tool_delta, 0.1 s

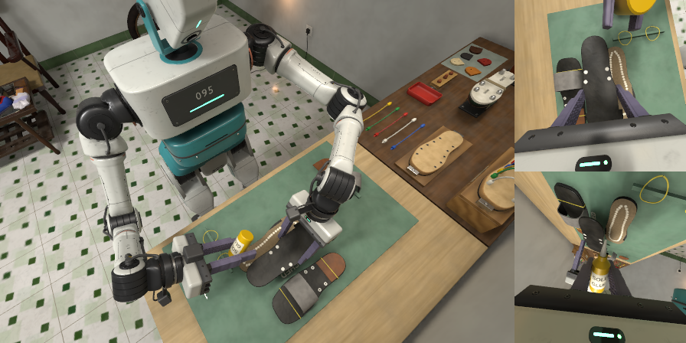R -56 614 163, 82 46 35, -49 23 84, 34. L 64 680 183, -29 93 -22, -58 1 81, 76. Base. Camera 781, -4 85 53, 100 5 0

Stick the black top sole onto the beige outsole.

R500500500500500500496 L492537518499500500494 B500500500
